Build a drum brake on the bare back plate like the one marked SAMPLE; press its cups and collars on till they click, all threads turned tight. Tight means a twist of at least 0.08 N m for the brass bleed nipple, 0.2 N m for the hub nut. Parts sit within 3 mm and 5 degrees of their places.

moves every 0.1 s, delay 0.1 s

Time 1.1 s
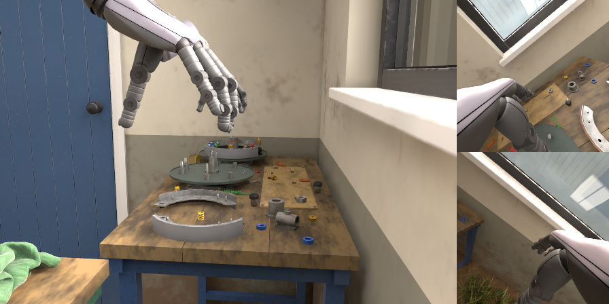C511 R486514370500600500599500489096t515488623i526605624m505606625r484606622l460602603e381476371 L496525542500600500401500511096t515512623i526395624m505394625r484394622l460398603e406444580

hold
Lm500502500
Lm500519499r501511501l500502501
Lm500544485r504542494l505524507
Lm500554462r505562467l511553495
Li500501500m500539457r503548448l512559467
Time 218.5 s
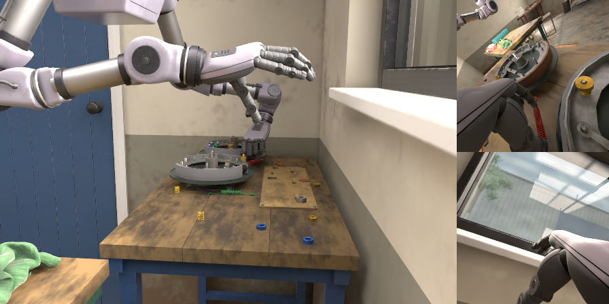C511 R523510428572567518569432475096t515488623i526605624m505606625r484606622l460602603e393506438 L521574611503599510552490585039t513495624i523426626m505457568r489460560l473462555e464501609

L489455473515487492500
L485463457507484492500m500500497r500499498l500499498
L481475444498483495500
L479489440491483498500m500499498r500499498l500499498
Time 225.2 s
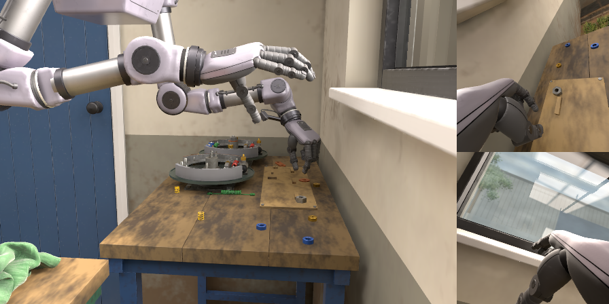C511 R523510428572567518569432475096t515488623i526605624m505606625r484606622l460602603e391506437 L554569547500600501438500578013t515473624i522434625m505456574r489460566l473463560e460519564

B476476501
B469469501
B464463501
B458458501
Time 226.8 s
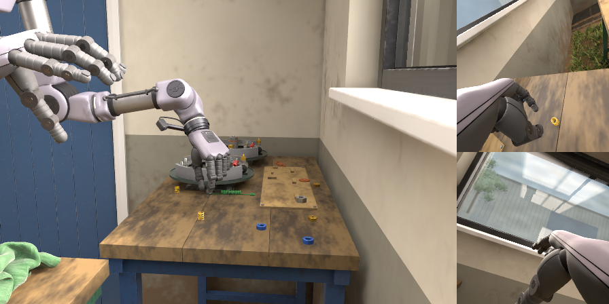C511 R456510374572567519570432476096t515488623i526605624m505606625r484606622l460602603e326506383 L486569493500600501437500577013t515473624i522434625m505456574r489460566l473463560e392519510

hold
hold
hold
hold
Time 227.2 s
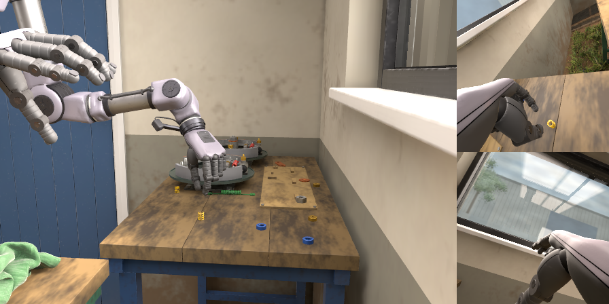C511 R456510374572567519569432476096t515488623i526605624m505606625r484606622l460602603e325506383 L486569493500600501437500578013t515473624i522434625m505456574r489460566l473463560e392519510

hold
hold
L499522498
L498541496500501500500
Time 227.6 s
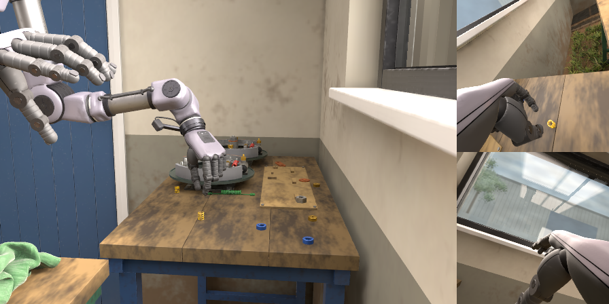C511 R456510374572567519569432476096t515488623i526605624m505606625r484606622l460602603e325506383 L486571493500600501437500578013t515473624i522434625m505456574r489460566l473463560e392519509

L497542496
L499527498
L500513500500500500500
hold
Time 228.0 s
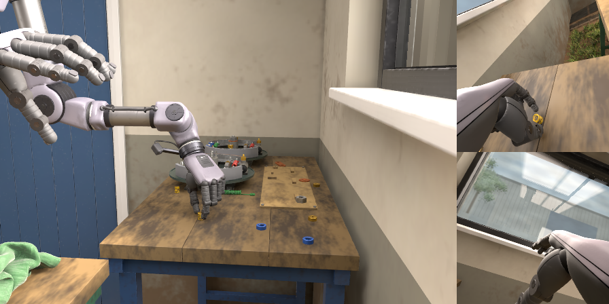C511 R456510374572567519569432476096t515488623i526605624m505606625r484606622l460602603e325506383 L485584492500600500438500578013t515473624i522434625m505456574r489460566l473463560e394519507

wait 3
Lt500499500i500501500
Lt500496500i500504500
hold
Lt500496500i500505500
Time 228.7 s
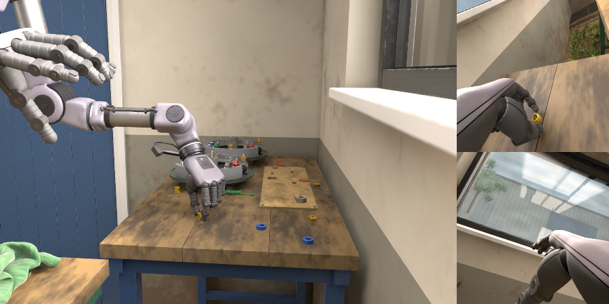C511 R456510374572567519569432476096t515488623i526605624m505606625r484606622l460602603e325506383 L485584492500600500438500578010t515471624i522436625m505456574r489460566l473463560e394519507

Lt500497500i500505500
Lt500497500i500505500
Lt500497500i500505500
Lt500499500i500502499
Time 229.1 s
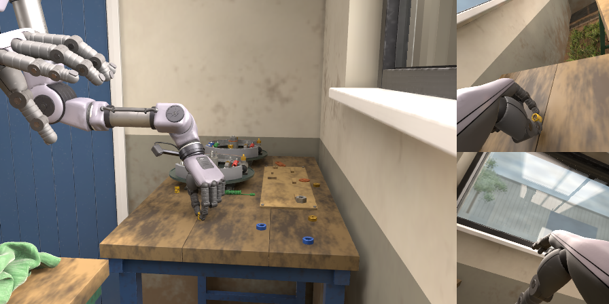C511 R456510374572567519569432476096t515488623i526605624m505606625r484606622l460602603e325506383 L485584492500600500438500578004t515468624i521441626m505456574r489460566l473463560e394519507

Lt501495498i500506497m500500498r500500498l500500498
Lt501493498i500506497m500500497r500500497
L500498501t501492498i500507498m500500497r500500497l500500497
L501485503500499500500m500500497r500500497
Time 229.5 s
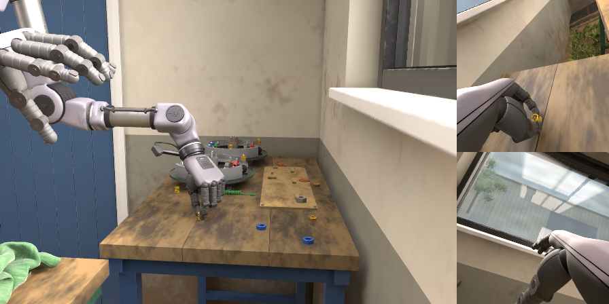C511 R456510374572567519569432476096t515488623i526605624m505606625r484606622l460602603e325506383 L485584492500600500438500578003t515467624i521443625m505456573r489460564l473463558e394519507

L501470510500497501500m500500497r500500497l500500498
L502462527501492502500m500500497r500500497l500500498
L503463546501487504500i499508497m500500497r500500497l500500498
L503468559502483505500m500500497r500499497l500500498
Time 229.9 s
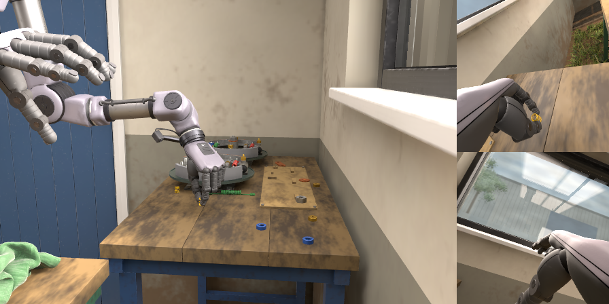C511 R456510374572567519569432476096t515488623i526605624m505606625r484606622l460602603e325506382 L486572499498600501432498573002t514467624i521443625m505456568r489460560l473463555e392518517

L504472564502482504500t502492498m500500497r500499497l500499498
L504478564502481503500t502493498m500500497l500499498
L504481567501480503500t502494498i500506498m500499498r500499499
L504483568501480502500t502497499i500504499m500499500r500499501l500499500
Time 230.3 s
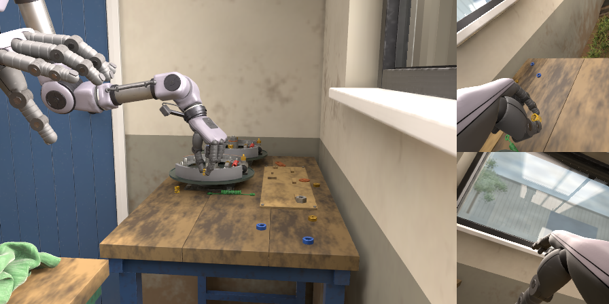C511 R456510374572567519569432476096t515488623i526605624m505606625r484606622l460602603e325506382 L487562522493600502417493556002t514467624i521443625m505456565r488459557l473462553e391513535

L504485567501480501500m500500502r500500502l500499501
L503488567502480500500t501496499m500501503r500501502
L503489568502480499500r500501502l500500501
L503491569501480497500
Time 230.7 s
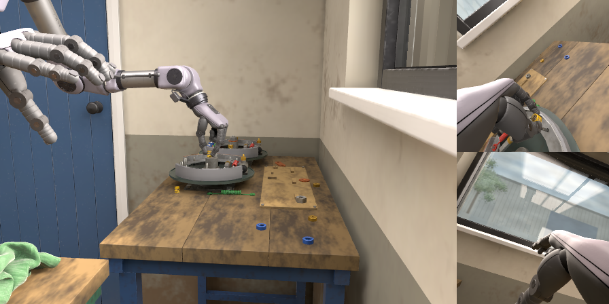C511 R456510374572567519569432476096t515488623i526605624m505606625r484606622l460602603e325506382 L488556554490599501404490526003t515467624i521442626m505456566r488459559l473461553e389496560

L503494568501481496500m500500501l500500501
L502498569501481496500t501495499i500505498
L502502566501482495500t501494499i500506498m500500499r500500499
L502512557501484495500t501493499i499507498r500499499l500500499
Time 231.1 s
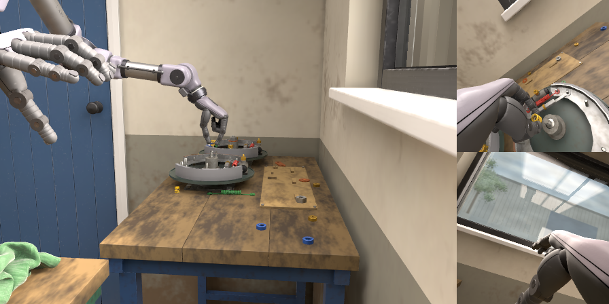C511 R456510374572567519569432476096t515488623i526605624m505606625r484606622l460602603e325506382 L490553582495600499400495499003t515467624i521443625m505456568r488459560l473461554e390486570

L501521543501488496500t501492498m500499498r500499498l500500498
L501519522501494497500t501492498i499508497m500499498r500499498l500499498
L500509506501498499500t502491498i499509497m500499498r500499498l500499498
Lt502493498i499508497m500500498
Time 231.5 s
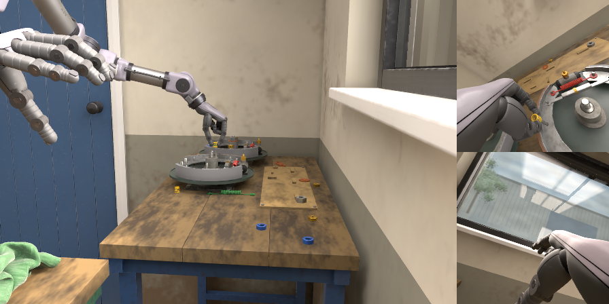C511 R456510374572567519569432476096t515488623i526605624m505606625r484606622l460602603e325506383 L491559597500600500401500485001t514466624i521444625m505455565r488458557l472460552e393488567

Lt501498499i500502499m500500499
Lt500498500i500502500
Lt499502501i500497502m500501511r500503510l501502508
Lt499500502i500499502
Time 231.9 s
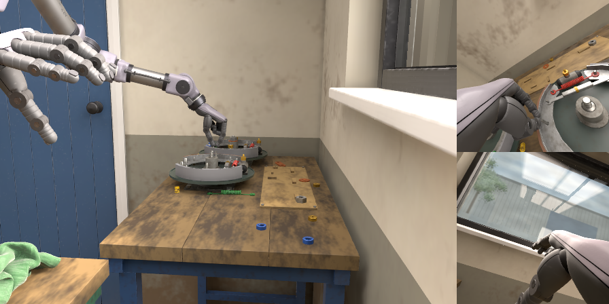C511 R456510374572567519569432476096t515488623i526605624m505606625r484606622l460602603e325506383 L490559597500600500401500484000t515461623i521449624m505456564r488457557l472460552e393489567

Lt500498501i500501501
L500500500t500496500i500503500
Lt500498500i500502500
Lt501494498i500506498m500500499r500500499l500500499
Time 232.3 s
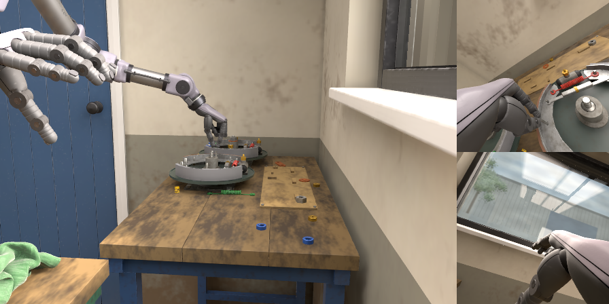C511 R456510374572567519569432476096t515488623i526605624m505606625r484606622l460602603e325506383 L490559597500600500401500484000t515460624i521448626m505456574r489460566l473462559e393489567

Lt501491497i499510496m500500497r500500497l500500497
L494501499506496503500t501494497i500506497l500500498
L484501498515491506500t501503500i501496500m500500499r500500499l500500501
L475502496523487507500t501512501i501486501m500500502r500500502
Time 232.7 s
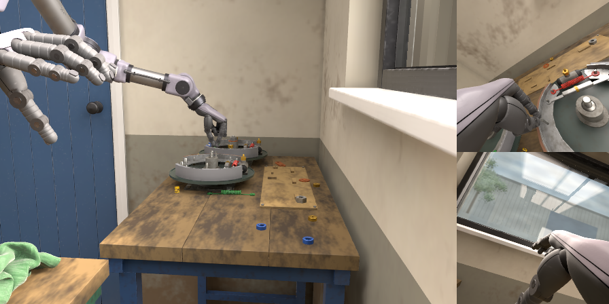C511 R456510374572567519569432476096t515488623i526605624m505606625r484606622l460602603e325506383 L490559597498600503402499483000t514459624i521450625m505456572r489460564l473462557e392489567

L471502496529487505500t500514501i501484501l500500502
L468503496531490501500
L465504496532495498500t500505500
L462504497532501495500
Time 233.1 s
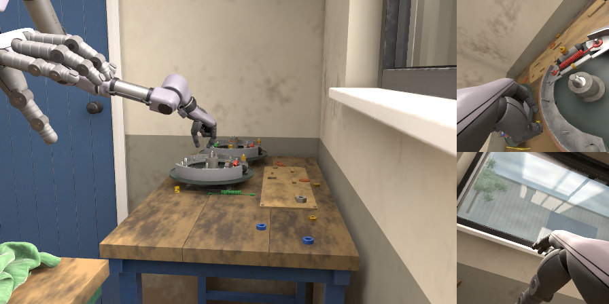C511 R456510374572567519569432476096t515488623i526605624m505606625r484606622l460602603e325506383 L478560597489592538406502466012t515472625i522435626m505456574r489460566l473462559e381497560

L459505498531508493500
L457506498527516492500
L455506500522523493500
L456507501514529496500
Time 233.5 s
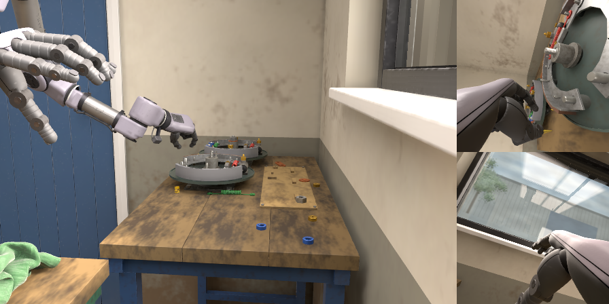C511 R456510374572567519569432476096t515488623i526605624m505606625r484606622l460602603e325506383 L460561597506565576405526485014t515474625i522433626m505456574r489460566l473462559e360496557

L458507502507532500500
L460508503501532504500
L462511503497532509500
L470511504495525510500
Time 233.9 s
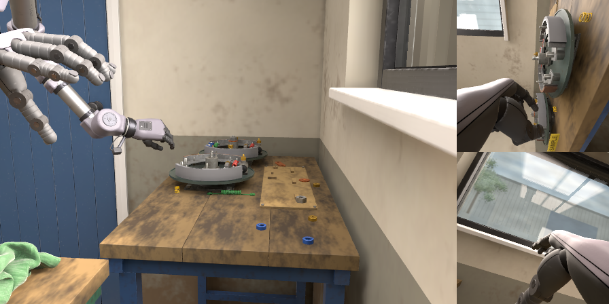C511 R456510374572567519570432476096t515488623i526605624m505606625r484606622l460602603e325506382 L444563597539558571408525530014t515474625i522433626m505456574r489460566l473462559e355474572

L484507504496513507500
hold
hold
hold
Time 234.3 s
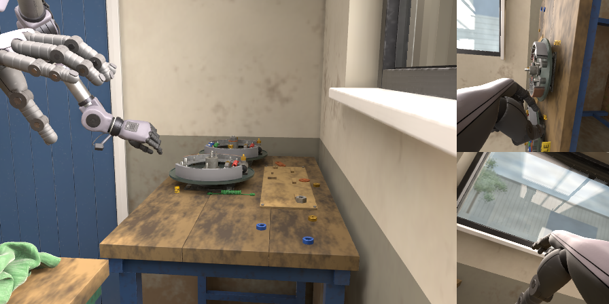C511 R456510374572567519569432476096t515488623i526605624m505606625r484606622l460602603e325506383 L439566597546564561413520544014t515474625i522433626m505456574r489460566l473462559e357469576

B502502500
B510507499
B523516499
B535524498
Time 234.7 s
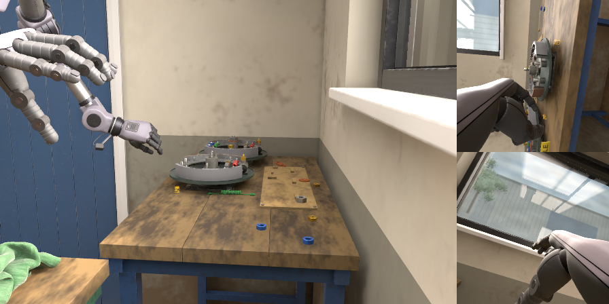C511 R456510374572567519570432476096t515488623i526605624m505606625r484606622l460602603e327506384 L440566598545565561412519544014t515474625i522433626m505456574r489460566l473462559e359468577

B545531498
B549534498
B550535498
B545532498
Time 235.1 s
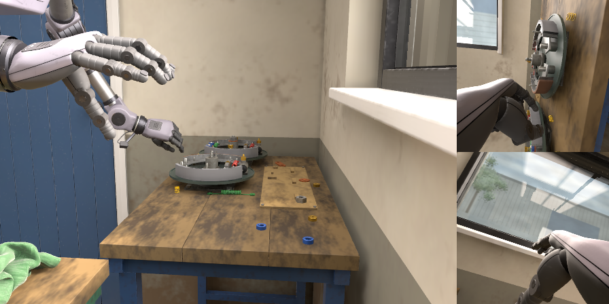C511 R477510385572567519569432476096t515488623i526605624m505606625r484606622l460602603e350506397 L462566609546564561413520545014t515474625i522433626m505456574r489460566l473462559e384469590

B538526498
B528519498
B515511499
hold
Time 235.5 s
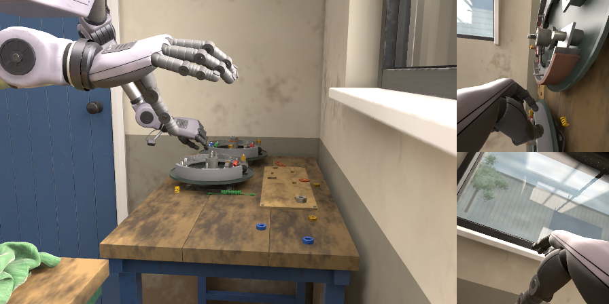C511 R492510393572567518569432475096t515488623i526605624m505606625r484606622l460602603e362506404 L478566618546564561413520545014t515474625i522433626m505456574r489460566l473462559e396468597

hold
hold
hold
hold
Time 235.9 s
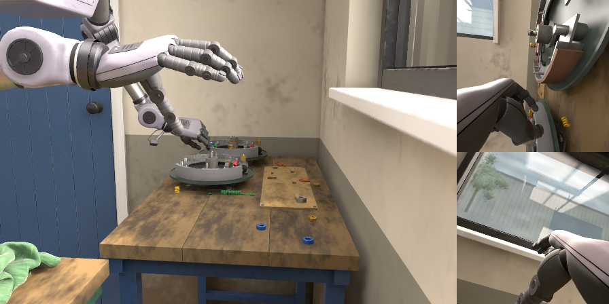C511 R493510394572567518569432475096t515488623i526605624m505606625r484606622l460602603e363506404 L479566618546565561413519545014t515474625i522433626m505456574r489460566l473462559e397468597

hold
hold
L504517504
L508534509
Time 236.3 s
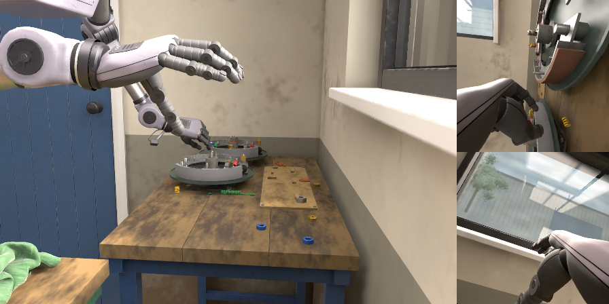C511 R493510394572567518569432475096t515488623i526605624m505606625r484606622l460602603e363506404 L479568619546564561413519546014t515474625i522433626m505456574r489460566l473462559e397471596

L511543512
L512539513
L509529511
L505517506
